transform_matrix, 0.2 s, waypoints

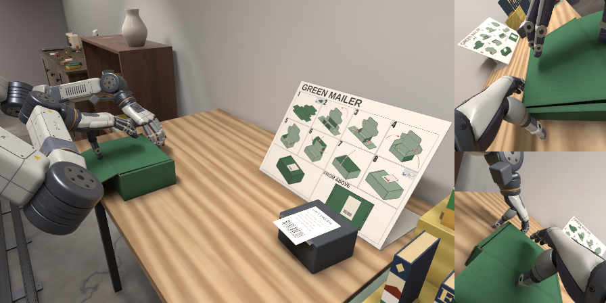R 475 -46 909, 35 1 -94, 94 4 35, 96, tips 15 -6 125, 22 105 124, 4 106 125, -13 106 122, -28 103 103. L 595 25 849, 3 -9 -100, -35 93 -9, 96, tips 15 10 123, 22 -100 125, 4 -104 125, -13 -104 122, -28 -103 103. Base. Camera 209 -900 1293, 56 70 -44, 78 -63 0
right matrix: -0.039 0.935 0.352 0.475 0.999 0.038 0.011 -0.046 -0.003 0.352 -0.936 0.909; gripper: 0.096; thumb: 0.015 -0.006 0.125; index: 0.022 0.105 0.124; middle: 0.004 0.106 0.125; ring: -0.013 0.106 0.122; little: -0.028 0.103 0.103
left matrix: -0.937 -0.347 0.028 0.595 -0.348 0.933 -0.087 0.025 0.004 -0.092 -0.996 0.849; gripper: 0.096; thumb: 0.015 0.010 0.123; index: 0.022 -0.100 0.125; middle: 0.004 -0.104 0.125; ring: -0.013 -0.104 0.122; little: -0.028 -0.103 0.103
base: 0.000 0.000 0.000

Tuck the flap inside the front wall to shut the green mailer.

right matrix: -0.048 0.926 0.374 0.468 0.999 0.045 0.017 -0.046 -0.001 0.375 -0.927 0.900; thumb: 0.015 -0.016 0.122; index: 0.021 0.105 0.124; ring: -0.013 0.107 0.122; little: -0.029 0.104 0.103
left matrix: -0.938 -0.345 0.028 0.595 -0.346 0.934 -0.083 0.026 0.002 -0.087 -0.996 0.848; gripper: 0.094; thumb: 0.015 0.010 0.124; index: 0.021 -0.092 0.127; middle: 0.003 -0.104 0.126; little: -0.028 -0.103 0.104
